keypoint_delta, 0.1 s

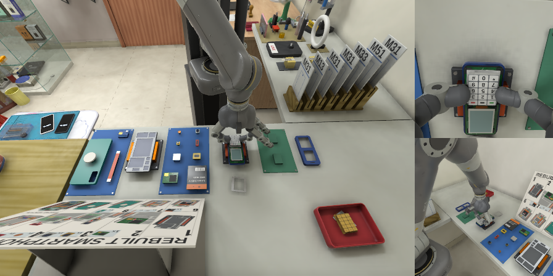R 81 545 392, 5 100 0, 100 -5 0, 28, tips 0 -28 158, 30 117 164, 0 24 160, -30 117 164. Base. Camera 586, -3 80 60, 100 4 0

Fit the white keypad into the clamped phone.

R500500500495501500505500500t500497500i500501500m500503500r500501500 B500500500
